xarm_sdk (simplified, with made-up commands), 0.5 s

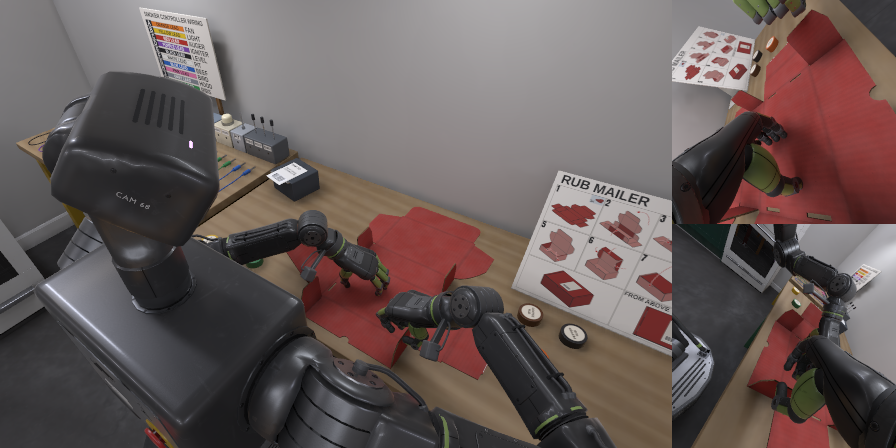R 348 -125 84, 2 13 -99, 7 99 13, 9, tips 17 29 106, 18 64 107, 6 43 74, -10 41 66, -21 39 60. L 467 40 19, 20 6 -98, -32 95 -1, 66, tips 15 -6 124, 21 -85 125, 4 -88 125, -12 -88 122, -28 -90 109. Base. Camera -103 -349 797, 60 49 -64, 59 -80 -6
right.set_servo_cartesian([348.0, -125.2, 84.2, 172.3, 0.4, 175.9])
right.set_gripper_position(82)
right.move_thumb(17.4, 29.5, 106.5)
right.move_index(17.8, 64.3, 107.4)
right.move_middle(6.4, 43.2, 74.3)
right.move_ring(-9.6, 40.6, 65.9)
right.move_little(-21.5, 39.0, 59.5)
left.set_servo_cartesian([466.7, 40.3, 18.6, -179.6, 12.2, -161.0])
left.set_gripper_position(585)
left.move_thumb(15.0, -5.5, 124.3)
left.move_index(20.9, -85.2, 125.4)
left.move_middle(4.0, -88.0, 125.1)
left.move_ring(-12.1, -88.4, 121.8)
left.move_little(-27.6, -90.4, 108.8)
base.move(0.0, 0.0, 0.0)

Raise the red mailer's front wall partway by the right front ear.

right.set_servo_cartesian([348.2, -124.6, 56.9, 172.3, 0.3, 175.9])
right.set_gripper_position(88)
right.move_thumb(17.2, 29.3, 106.9)
right.move_index(17.5, 63.8, 107.8)
right.move_middle(5.7, 43.3, 74.1)
right.move_little(-21.2, 39.0, 58.9)
left.set_servo_cartesian([464.7, 41.2, 6.6, -181.8, 11.9, -161.5])
left.set_gripper_position(652)
left.move_thumb(15.1, -5.9, 123.8)
left.move_index(23.9, -100.4, 124.8)
left.move_middle(4.0, -88.2, 125.1)
left.move_ring(-12.1, -88.3, 121.8)
left.move_little(-27.6, -90.4, 108.9)
